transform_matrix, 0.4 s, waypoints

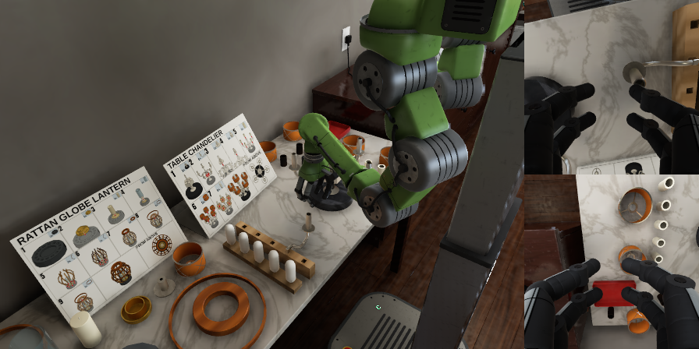R 393 -509 328, 0 0 -100, 0 100 0, 22, tips 18 -19 147, 18 19 147, -18 19 147, -18 -19 147. L 328 90 166, 0 -2 -100, 21 98 -2, 36, tips 18 26 147, 18 -26 147, -18 -26 147, -18 26 147. Base. Camera -187 847 923, 57 -58 -58, -75 -65 -8
right matrix: -1.000 0.000 -0.001 0.393 0.000 1.000 0.002 -0.509 0.001 0.002 -1.000 0.328; gripper: 0.022; thumb: 0.018 -0.019 0.147; index: 0.018 0.019 0.147; middle: -0.018 0.019 0.147; ring: -0.018 -0.019 0.147
left matrix: -0.979 0.206 -0.001 0.328 0.206 0.979 -0.016 0.090 -0.002 -0.016 -1.000 0.166; gripper: 0.036; thumb: 0.018 0.026 0.147; index: 0.018 -0.026 0.147; middle: -0.018 -0.026 0.147; ring: -0.018 0.026 0.147
base: 0.000 0.000 0.000

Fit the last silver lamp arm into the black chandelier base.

right matrix: -1.000 0.001 0.000 0.393 0.001 1.000 0.000 -0.509 0.000 0.000 -1.000 0.328; thumb: 0.018 -0.020 0.146
left matrix: -1.000 -0.020 0.003 0.342 -0.020 1.000 -0.007 0.131 -0.003 -0.007 -1.000 0.150; gripper: 0.035; index: 0.018 -0.026 0.146
base: 0.000 0.001 0.000
